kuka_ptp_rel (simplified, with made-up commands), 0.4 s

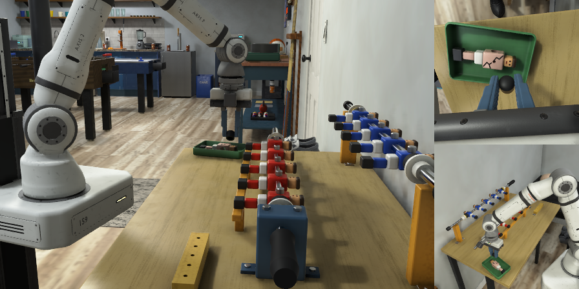R joints -46 18 110 0 52 121, 391 336 69, 0 -1 -100, 97 25 0, 22. Torso joints 403. Camera 815 -848 331, -36 91 -23, 93 37 0

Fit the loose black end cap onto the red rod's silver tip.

PTP_REL {A1 -6.46, A2 12.42, A3 -18.75, A4 -13.41, A5 18.10, A6 11.89}
GRIP(0.0)
